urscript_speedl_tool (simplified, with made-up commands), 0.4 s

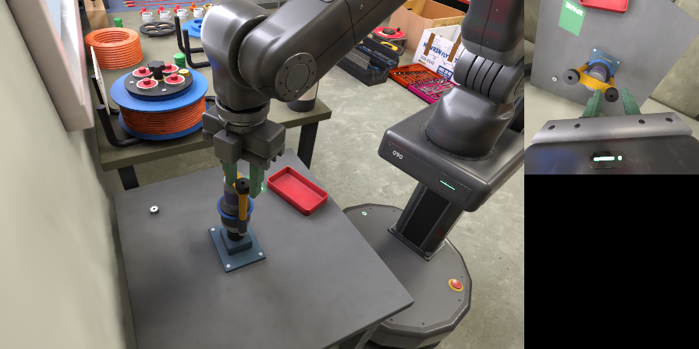R -15 359 360, 0 100 0, 83 0 -56, 36. Base. Camera 1265, 3 69 73, 100 -4 0

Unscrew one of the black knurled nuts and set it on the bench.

speedl(in_tool([0.000, 0.000, -0.001, 0.00, -0.01, 0.33]), a=5)
rq_move(171)
set_base([0.000, 0.000, 0.000])
